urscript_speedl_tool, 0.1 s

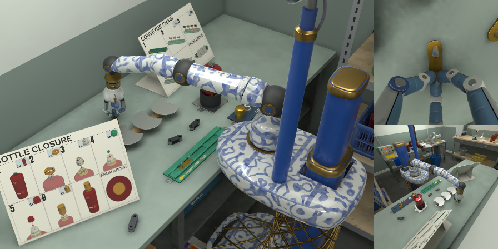R -311 1228 1554, -7 100 4, -96 -8 25, 3, tips 0 -9 147, 10 5 146, -8 5 147. Base. Camera 1253, 0 64 77, 100 0 0

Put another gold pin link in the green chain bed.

speedl(in_tool([-0.001, 0.006, -0.055, 0.00, 0.00, 0.00]), a=5)
rq_move(255)
set_thumb([0.000, 0.000, 0.000])
set_index([0.000, 0.000, 0.000])
set_middle([0.000, 0.000, 0.000])
set_base([0.000, 0.000, 0.00])
